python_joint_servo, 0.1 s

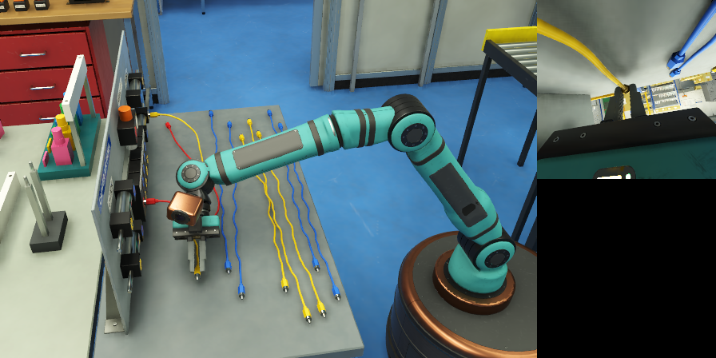R joints -16 31 75 57 76 -100, 883 429 884, -15 81 -57, -98 -18 1, 12. Camera 617 1256 1803, 9 -79 -61, -99 -11 0
arm.servo_j([-0.282, 0.547, 1.301, 0.999, 1.334, -1.746])
arm.gripper.move(0.012)

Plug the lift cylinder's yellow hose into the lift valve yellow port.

arm.servo_j([-0.281, 0.485, 1.336, 1.007, 1.239, -1.659])
arm.gripper.move(0.000)
